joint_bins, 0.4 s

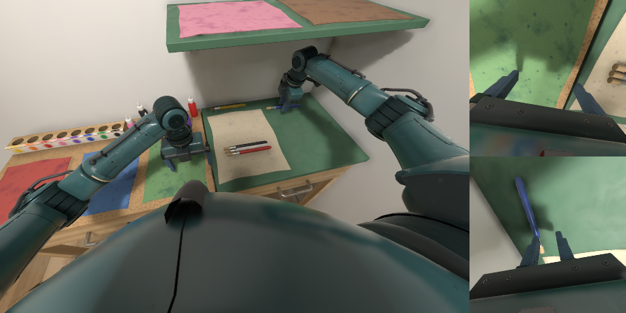R joints 67 41 -62 63 64 -81 -68, 619 -352 846, 22 -2 -97, -97 8 -22, 32. L joints 51 20 -60 104 56 -110 68, 412 61 830, 0 0 -100, 0 -100 0, 110. Torso joints 351. Base. Head -13 54. Camera 100 -16 1269, 57 -13 -81, -22 -97 0

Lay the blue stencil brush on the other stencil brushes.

134 119 130 95 127 138 106 73 128 128 128 128 128 128 128 255 128 128 128 128 128 128
